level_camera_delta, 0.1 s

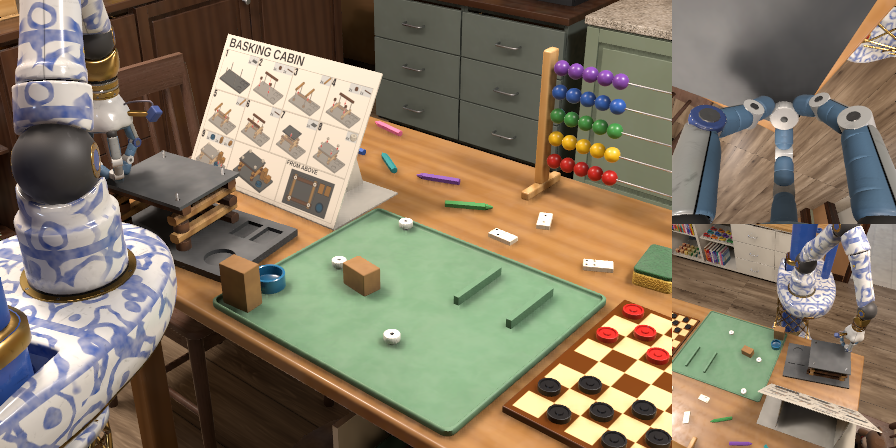R -429 708 1513, 0 100 0, -64 0 -77, 21, tips 0 -18 146, 16 8 147, -16 9 146. Base. Camera 840, -2 48 88, 100 4 0

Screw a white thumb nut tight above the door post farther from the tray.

R500500500500558500486t500507497i489495494m510494495 B500500500
